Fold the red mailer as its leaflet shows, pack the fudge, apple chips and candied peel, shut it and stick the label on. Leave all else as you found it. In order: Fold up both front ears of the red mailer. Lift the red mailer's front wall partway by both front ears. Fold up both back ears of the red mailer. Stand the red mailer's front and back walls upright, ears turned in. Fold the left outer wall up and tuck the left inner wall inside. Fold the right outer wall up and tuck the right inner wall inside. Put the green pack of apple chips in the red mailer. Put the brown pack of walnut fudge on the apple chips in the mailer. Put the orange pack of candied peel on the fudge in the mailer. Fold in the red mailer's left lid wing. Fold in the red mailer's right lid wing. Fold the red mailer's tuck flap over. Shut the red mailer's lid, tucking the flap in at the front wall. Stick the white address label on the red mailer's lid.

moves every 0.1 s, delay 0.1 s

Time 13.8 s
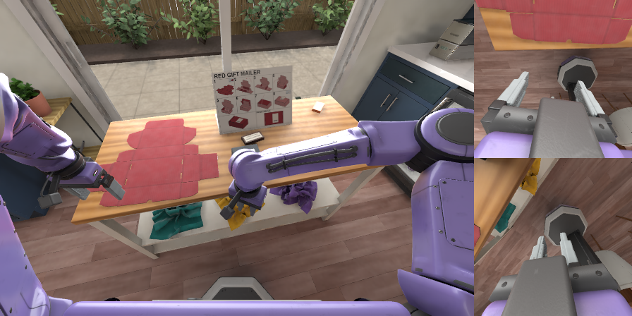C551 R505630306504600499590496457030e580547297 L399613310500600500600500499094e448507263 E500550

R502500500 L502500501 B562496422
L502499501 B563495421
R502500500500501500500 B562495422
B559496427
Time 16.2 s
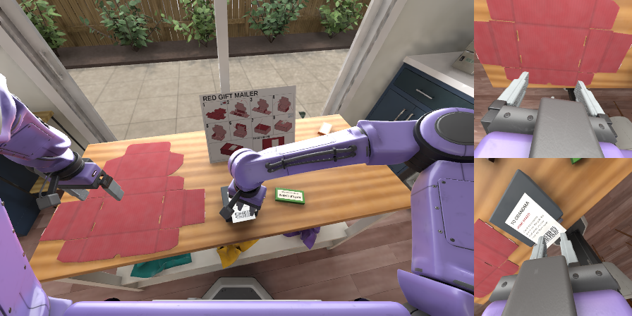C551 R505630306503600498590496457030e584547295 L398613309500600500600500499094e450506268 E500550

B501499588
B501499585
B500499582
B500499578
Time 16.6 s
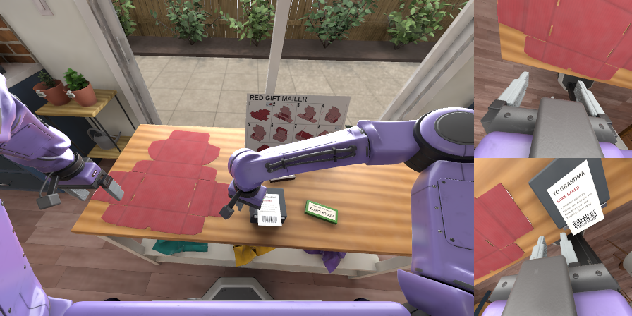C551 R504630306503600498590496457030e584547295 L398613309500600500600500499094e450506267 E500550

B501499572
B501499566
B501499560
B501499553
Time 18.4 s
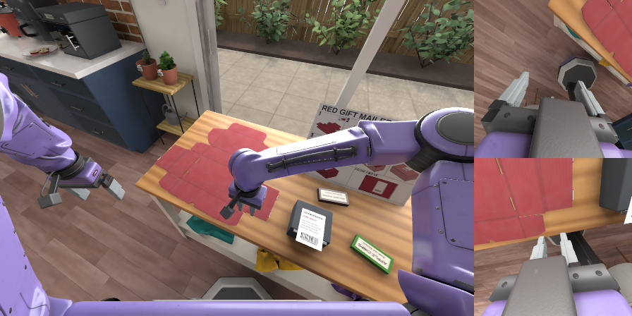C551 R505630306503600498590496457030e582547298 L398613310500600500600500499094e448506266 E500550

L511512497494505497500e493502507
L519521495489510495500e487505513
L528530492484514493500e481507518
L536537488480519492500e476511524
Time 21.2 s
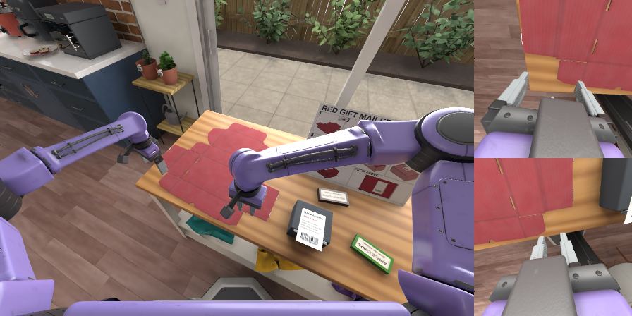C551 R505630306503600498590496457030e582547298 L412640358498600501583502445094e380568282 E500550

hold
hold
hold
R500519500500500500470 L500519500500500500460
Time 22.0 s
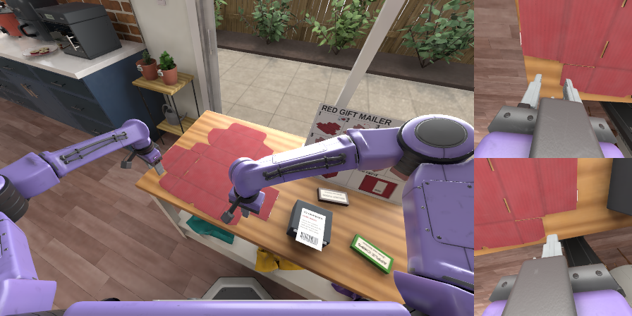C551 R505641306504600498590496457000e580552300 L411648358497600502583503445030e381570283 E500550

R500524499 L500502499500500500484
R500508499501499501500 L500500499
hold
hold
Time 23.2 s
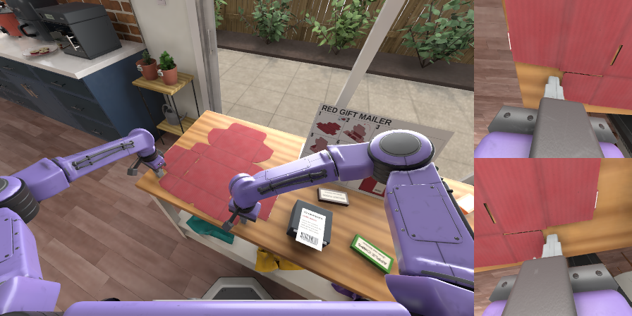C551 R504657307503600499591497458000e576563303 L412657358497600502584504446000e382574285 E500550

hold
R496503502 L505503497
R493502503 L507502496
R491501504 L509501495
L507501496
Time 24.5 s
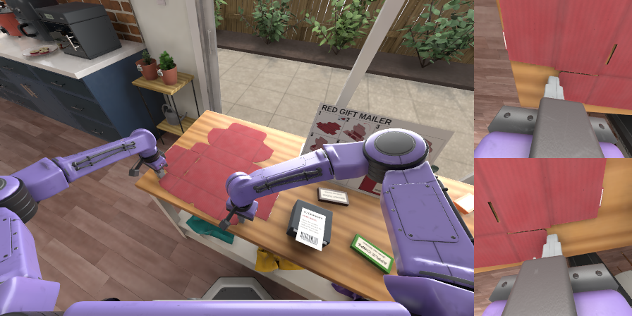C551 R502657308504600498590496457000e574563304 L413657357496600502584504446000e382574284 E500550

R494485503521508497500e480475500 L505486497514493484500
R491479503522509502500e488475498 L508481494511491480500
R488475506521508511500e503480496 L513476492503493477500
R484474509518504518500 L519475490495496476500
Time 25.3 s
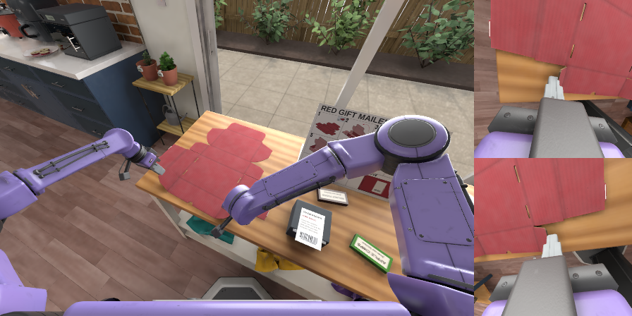C551 R494646312488593534582528451000e573554303 L421646352534594507586472456000e373573273 E500550

R466496518510496522500e514527501 L534497482487505480500
R468503516507496519500e510537502 L535502481489504484500
R470510516e501540504 L532509482492503490500
R472515516500498506500e490533505 L528515484495502497500
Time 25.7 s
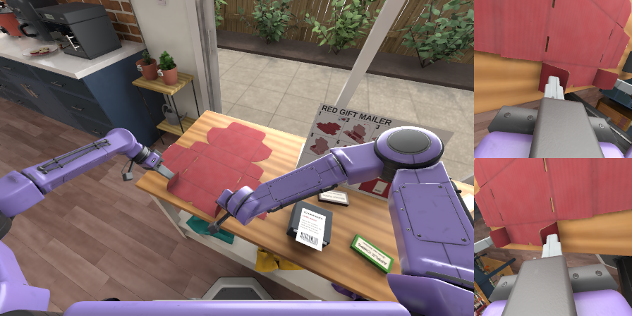C551 R483645318466584541575551458000e577560303 L432645347553585493576449458000e374575275 E500550

R476519514497498499500e480521506 L523519487499502503500
R481520510494498495500 L518520490501502508500e504504505
R487519507493498493500 L513518493503501510500
R492516504493499493500 L509515495503501510500
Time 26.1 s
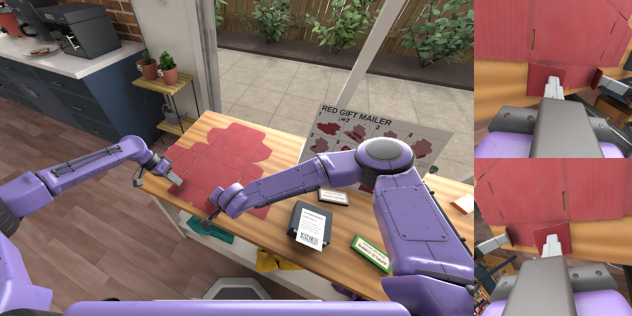C551 R476651322466586538576549458000e573569304 L439650342550586491576451458000e376576276 E500550

R495510503495499495500 L506510497502501507500
hold
R499502501
hold
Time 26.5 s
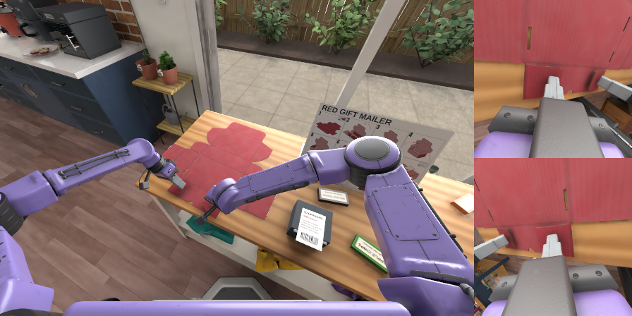C551 R475653323470590533579542456000e567569305 L441653341544590492579458456000e377576277 E500550

hold
R497483503500501497500 L501478501503499503500
R494467505499501494540 L499456502506499506540
R493453504499502489540 L490445504515498511540
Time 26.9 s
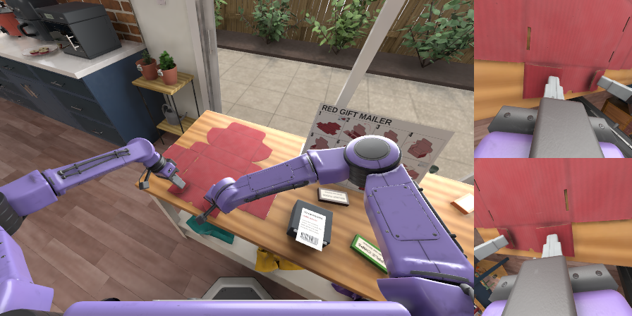C551 R474652323471590533579541456000e567569305 L441651341543590493580459456000e377576277 E500550

R496451499499502485537e474461497 L477452504523497515540
R504461490500503479500e468462495 L465467505530497518516e476491458
R512474481500503474500 L460479505531497518500
R519485475501503470500 L469489504524498513500
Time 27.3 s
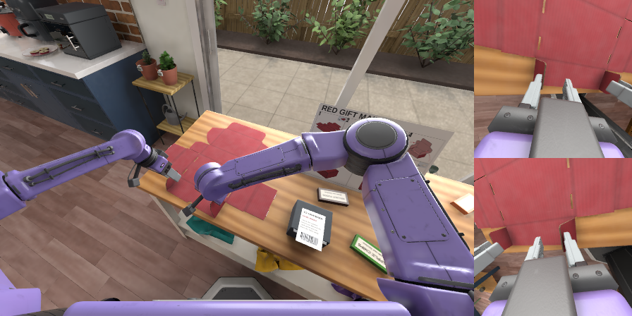C551 R473638323487594532584527453043e560557305 L434637343528595517586484451044e371569269 E500550

R521491474501503470500 L481494503
R517495480501502477500
R511497489
L500500500500500501500
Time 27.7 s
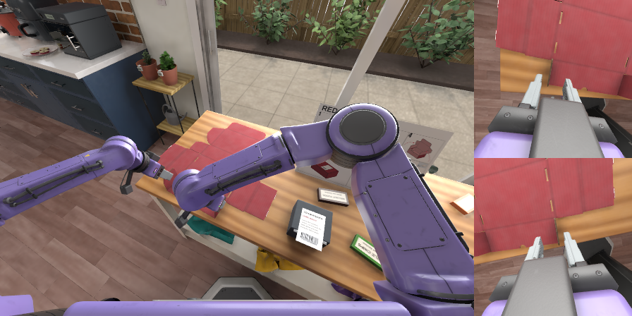C551 R479635315515593533587503451043e547547301 L428635344519593533587499451044e367570261 E500550

hold
L501500500
hold
R501506502502500499500e497506501 L501506502502500499500
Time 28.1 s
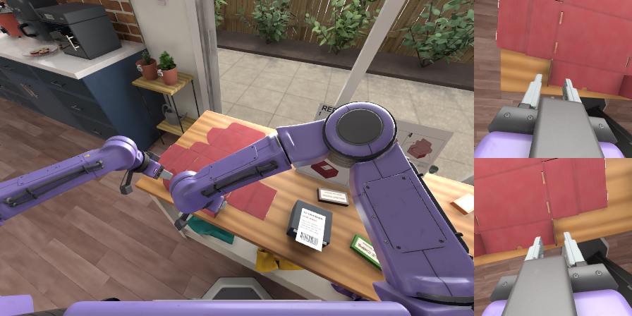C551 R480635315518593533587500451043e545546300 L428635344518593533587500451044e367570260 E500550

R502517506505500497500e491510501 L503517506505500497500
R504527509508500495500e484514501 L505527510508500496500
R505533512510500494500e478517500 L505533513510500494500
R505535513510500494500 L506535514512500494500
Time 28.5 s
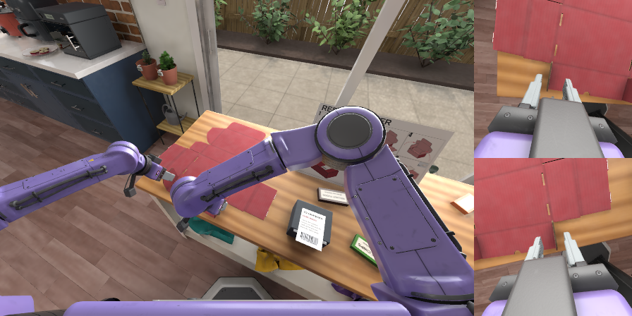C551 R481640317521590538587500451043e542548301 L428640346521590537587500451044e367571261 E500550

R505536513511500494500 L506535514512500494500
R504529511509500495500 L506529511510501495500
R503519506 L504519507
hold
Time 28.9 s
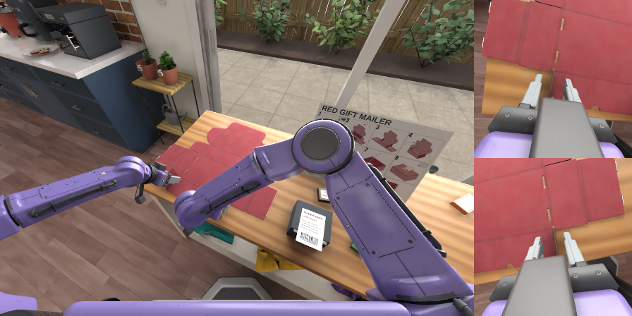C551 R482651320527584547587499451043e535553300 L430650350526584547587500451044e368574262 E500550

L501503501502500499500
R501500500501500500460 L500500500501500499460
R501500500500500500460 L500500500500500500460
R500500500500500500465 L500500500500500500468
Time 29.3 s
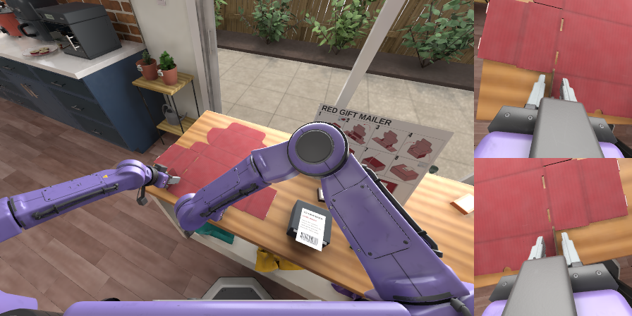C551 R482652321528583548587500451019e533555300 L430652351528583549587500451017e368575262 E500550

hold
hold
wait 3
R502496502494500504500 L501496500494499503500
R504492503488499507500e532501510 L503492501488499506500
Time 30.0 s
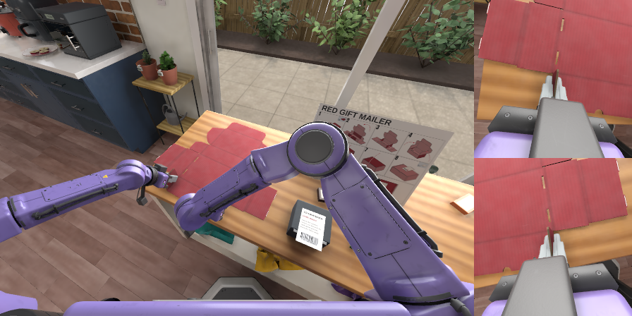C551 R482652321528583548587499451006e533554300 L430652351527583549587500451006e368575262 E500550

R508490504483498510500e548504514 L505491499482497509500
R512492504481496511500e554506513 L508492496480496511500
R516495504480494511500e556509511 L510495491480494511500
R518496503479492510500e556512508 L511496487480492510500
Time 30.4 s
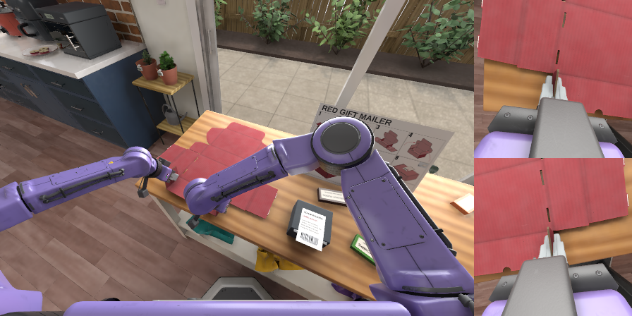C551 R485649322518592534588500453006e544555303 L432649350518592534589500453006e371573268 E500550

R520497503479491510500 L512497484479491509500
R523497503478490509500 L514497481479489509500
R525498503478489509500 L516498480478488509500
R526498504477488508500 L517498478478488508500e525493529
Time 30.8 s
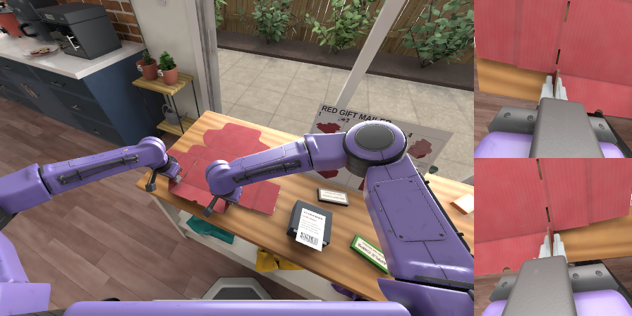C551 R491648323506599514593499463006e562559305 L436648345505599514593500463006e377570278 E500550

R526499504477487507500e537522496 L518499477478487507500
R526499505477487506500e529523496 L518499477478486506500
R525500505477487505500e521523497 L518500477477486505500e518499516
R524500506476487504500e511520498 L518500478477486504500e528494523
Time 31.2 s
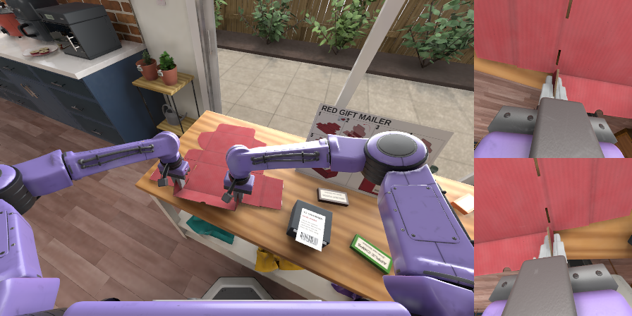C551 R499648324498600491597500477006e574565304 L441648338497600491597501476006e384568287 E500550

R522501506476488503500e502518500 L518500480477487503500e528495522
R520501507476489502500e492516502 L517501482477488503500e529496521
R517500507476490502500e486517503 L515500485477489502500e528502519
R515502507476491501500 L513501487477490501500e526508517
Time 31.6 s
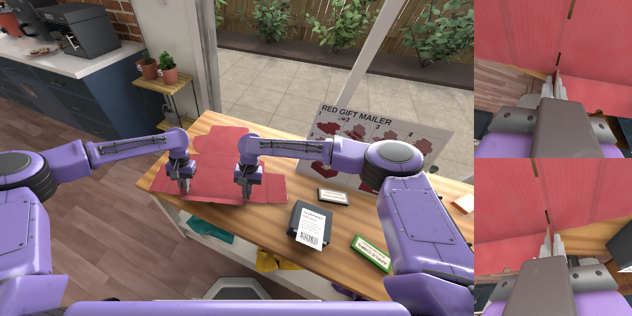C551 R506648326497594466600500491006e577570303 L446648332496594466600500490006e393566293 E500550

R512502506477492500500 L511502490477492501500
R510503506477493500500 L509502493477493501500
R507504506477495499500 L506503496478495501500
R505505506477497499500 L504505499477496500500
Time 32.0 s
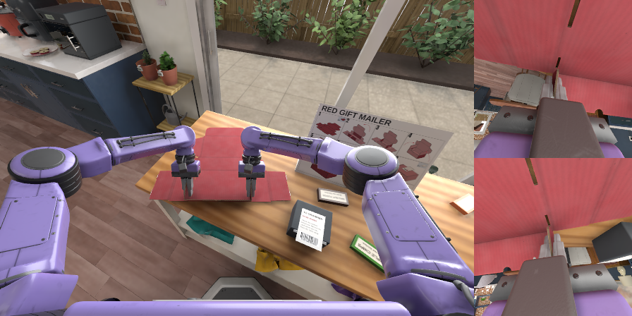C551 R510649328500583444600500499006e570576305 L450649329499583444600500499006e402569299 E500550

R502506506477498499500 L502506502478498500500
R501507505478499499500 L501507504479500500500
R500505504485499499500 L500505504485500500500
hold
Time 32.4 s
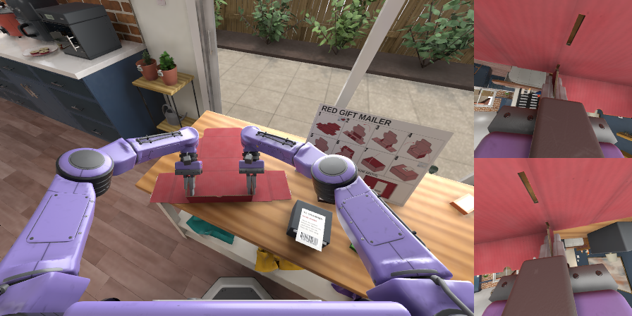C551 R511650330501566425600500501006e554583304 L451650329501566425600500501006e414575303 E500550

hold
hold
R500500499499500500500
hold
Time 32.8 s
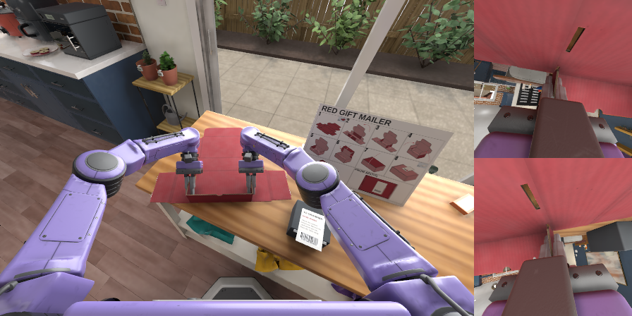C551 R511651331502563423600500502006e546587303 L451651330501563423600500502006e419578304 E500550

hold
hold
hold
R500500499500500500524 L501500500500500500524
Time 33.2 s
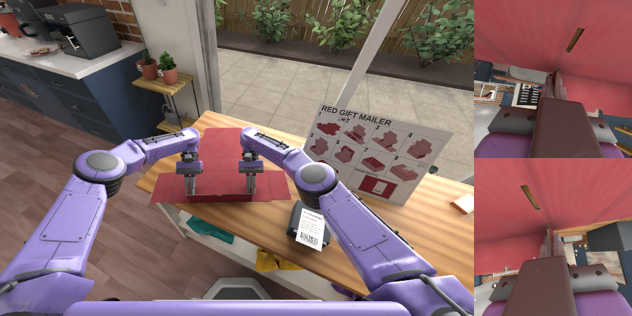C551 R511651331501563422600500502006e545588302 L451651330501563423600500502006e419578304 E500550

hold
hold
hold
R502499512506500500500 L497499512506501501500
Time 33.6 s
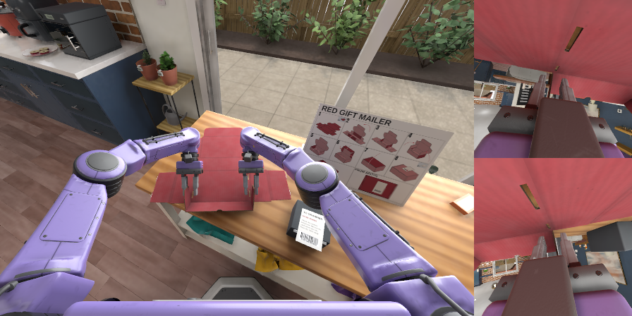C551 R511651330501563422600500502030e545588302 L451651330501563423600500502030e419578304 E500550

R503497534518498500500 L492497533518502501500e495493500
R509497554530497500500 L484496553530503501500
R518499565537496501500 L474498563538503501500
R530502568541496501500e546466510 L464501564541504501500
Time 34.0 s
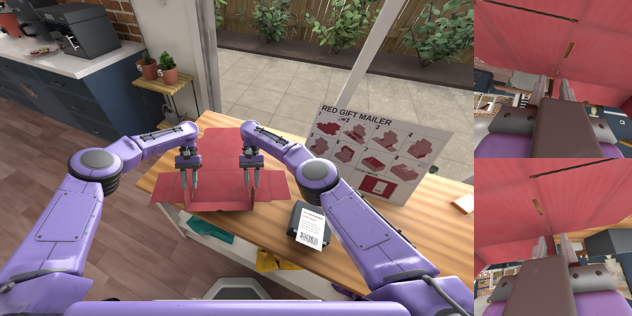C551 R512650340503576435600499503030e545585303 L448650339499576435600501500030e418576304 E500550

R540505567542496501500e558466507 L456504563542504501500
R546506565543496501470 L451506561542504501470
R549506564542495501500e563475498 L449505561542504501500e454492480
R541504553536496501500 L456504551536504501500e461497481
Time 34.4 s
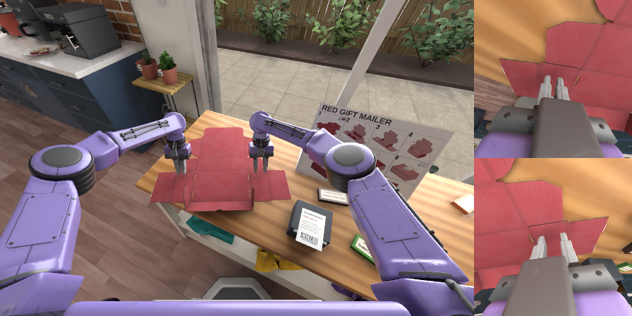C551 R524651361505596474600497507015e559574306 L435651359497597474600502497000e407571301 E500550

R527502535524497501500 L471502534e474499486
L486500517
L495500506505501500500
L498500501502500500500
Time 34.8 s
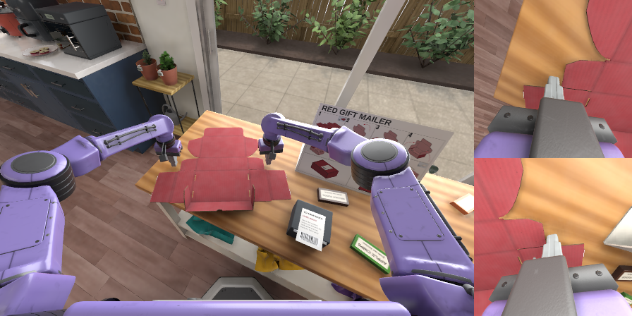C551 R533652372504600500600496509000e572570304 L426652370496600499600504495000e398570297 E500550

L500500500
hold
hold
hold
R500508501 L503508502
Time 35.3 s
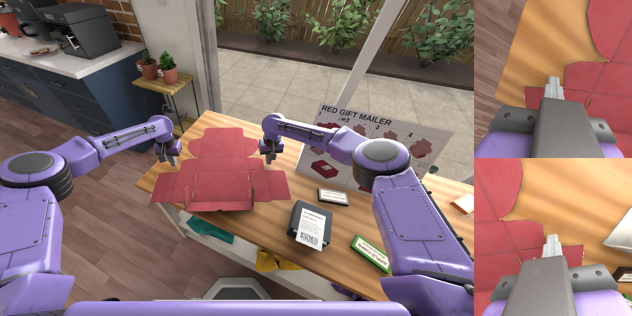C551 R533652372504600500600496509000e572570304 L426652370496600500600504495000e398570296 E500550

R500515502500500501500 L505515503
R499517502 L506518503
R498514502 L505515502
R495508501 L506508501
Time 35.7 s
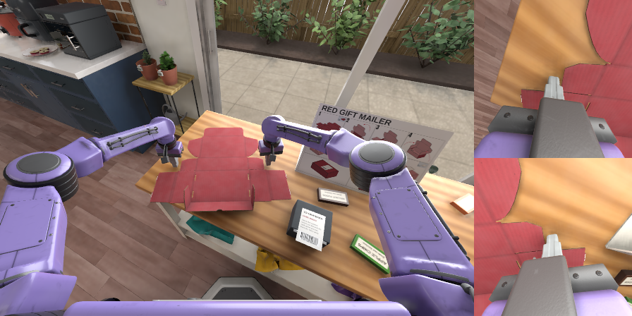C551 R533656372504600500600496509000e571572304 L427656371496600500600504495000e399572298 E500550

R492503500 L508503500
R491501499 L509501500
R492501499 L507501500
R496500500
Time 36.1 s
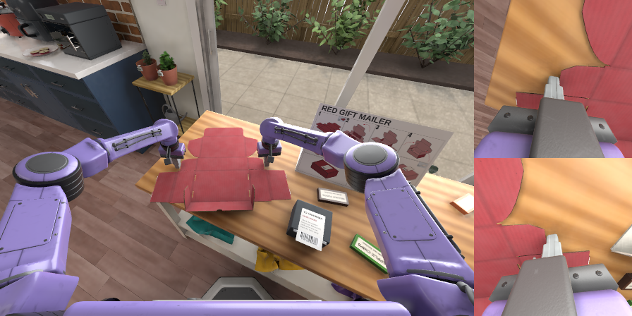C551 R531657373503600500600497509000e569573305 L429657371496600501600504495000e401573299 E500550

R497500500 L504500500
R497499500 L503499500500500499500
hold
hold
R497496500507503501500 L503496500508498499500
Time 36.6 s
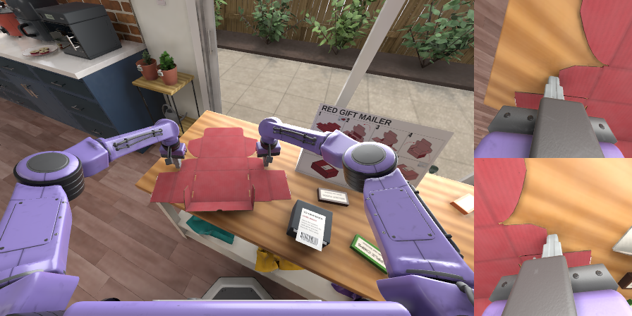C551 R530657373504600500600496509000e569573305 L430657371496600500600504495000e401572298 E500550

R497491500515505503500e527481495 L504491500515496498500
R494485499519508507500e539476490 L507485500519493493500
R491480497518509513500 L510480498518491488500
R486475497512507520500 L514475499513492481500
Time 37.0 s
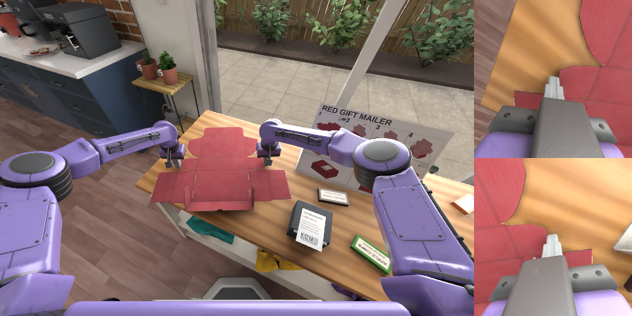C551 R530656373504600508600496505000e575569303 L430656371496600509600505498000e396569295 E500550

R481473498507504524500 L519473500508495476500
R472475499503502527500 L528476501504498473500e479507483
R465480499501500527500 L535480501502500473500
R460487499499498527500 L540487501501502473500
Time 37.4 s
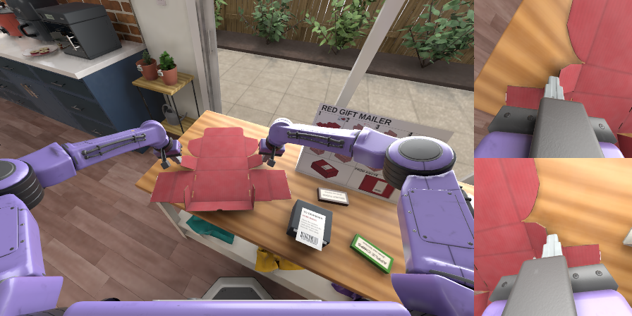C551 R527647373483596523598518498000e586565300 L433647371516596523598482506000e387568289 E500550

R461493501498496526500e508526497 L538492503500504474500e497510496
R462497500497496524500 L538497502499504476500e502520501
R463502499497496520500 L538502501498504480500
R465509499 L537510500
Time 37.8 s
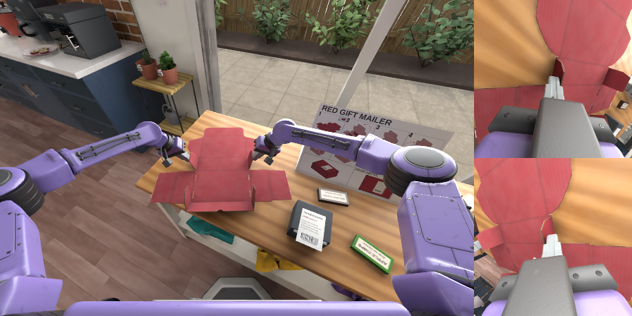C551 R514644372456588520590544501000e589571299 L446644371543588522590456503000e386572287 E500550

R467515499498498505500 L532516501498502495500
R472519499498498498500 L527519501498502503500
R479520499497499492500 L520520501497501508500
R485519499497499490500 L515519500497501510500
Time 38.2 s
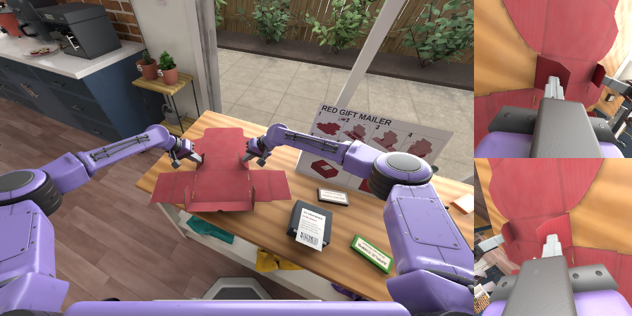C551 R504648372448584516585553502000e583577301 L456648371551584518585448501000e390577291 E500550

R490516500498499490500 L510516500497501510500
R494510500499499493500
R497506500 L503505500
hold
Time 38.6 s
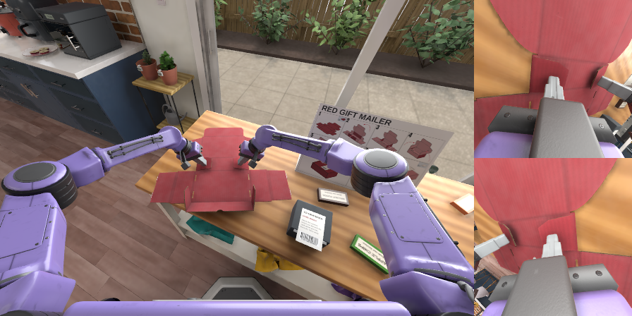C551 R500654372456589513590544502000e574577303 L460653371543589515590457502000e396576295 E500550

hold
hold
R498479500499497498500e498492501 L503479500499503502500e500492501
R497459500498493496540e495483502 L506458498498507505540e501481503
